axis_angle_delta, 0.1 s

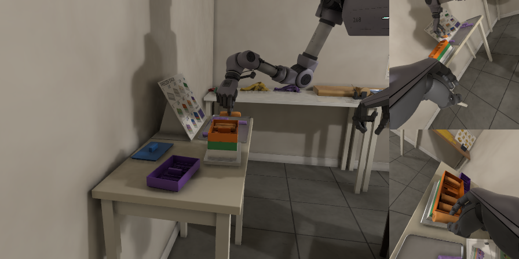R 494 -285 151, -3 -5 -100, 76 65 -5, 5, tips 15 32 124, 22 61 125, 5 44 64, -12 42 58, -27 39 53. L 280 219 189, 0 -1 -100, -46 89 -1, 21, tips 15 -29 124, 22 -65 126, 5 -65 125, -11 -40 66, -27 -38 59. Base. Camera 1110 851 455, -36 -89 -29, -93 37 0

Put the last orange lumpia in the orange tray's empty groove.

right position: 4.2 5.6 1.5; rotation: -0.88 0.35 0.32 1.6; gripper: 0.0; thumb: 0.1 0.5 -0.1; index: 0.0 -0.6 -0.2; middle: 0.0 0.0 0.0; ring: 0.0 -0.1 0.1; little: 0.0 0.0 0.0
left position: 0.0 0.0 0.0; rotation: -0.99 0.12 -0.05 0.2; gripper: 2.1; thumb: -0.1 0.0 0.0; index: 0.0 0.0 0.0; middle: 0.0 0.1 0.0; ring: 0.0 0.0 0.0; little: 0.0 0.0 0.1
base: 0.0 0.0 0.0
